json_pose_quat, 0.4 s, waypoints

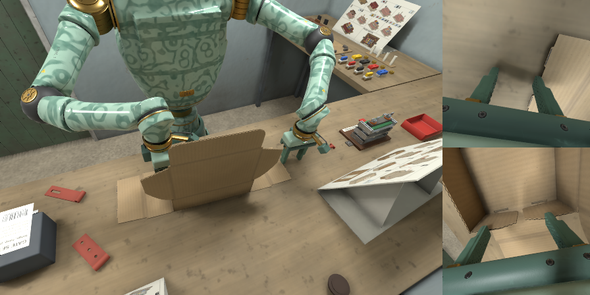R 476 -172 84, -1 0 -100, 99 -11 -1, 88. L 530 259 16, 1 -1 -100, -10 -99 1, 55. Base. Camera 880 -206 624, -59 31 -74, 40 91 6
{"right": {"position": [0.476, -0.172, 0.084], "rotation": [0.005, -0.744, -0.668, 0.004], "gripper": 0.088}, "left": {"position": [0.530, 0.259, 0.016], "rotation": [0.004, 0.999, -0.050, 0.004], "gripper": 0.055}, "base": [0.000, 0.000, 0.000]}

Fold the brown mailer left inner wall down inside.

{"right": {"position": [0.478, -0.173, 0.075], "rotation": [0.008, -0.745, -0.667, 0.009]}, "left": {"position": [0.529, 0.239, 0.056], "rotation": [0.008, 0.999, -0.050, 0.004], "gripper": 0.056}}
